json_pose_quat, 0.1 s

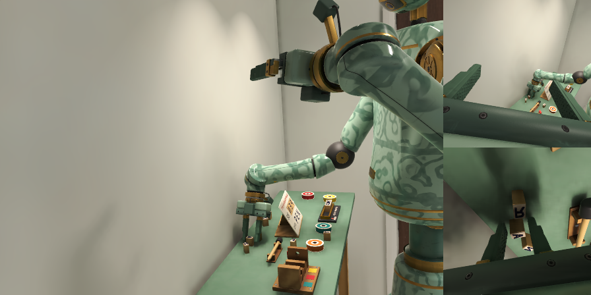R 506 -159 24, 14 35 -92, -93 35 0, 34. L 362 366 549, 48 -88 -7, -87 -45 -20, 110. Base. Camera 371 1058 553, 17 -97 -17, -98 -15 -9
{"right": {"position": [0.506, -0.159, 0.024], "rotation": [0.161, -0.557, 0.807, 0.109], "gripper": 0.034}, "left": {"position": [0.362, 0.366, 0.549], "rotation": [0.287, 0.586, -0.437, 0.619], "gripper": 0.110}, "base": [0.000, 0.000, 0.000]}

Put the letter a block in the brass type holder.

{"right": {"gripper": 0.000}, "left": {"position": [0.362, 0.365, 0.549]}}
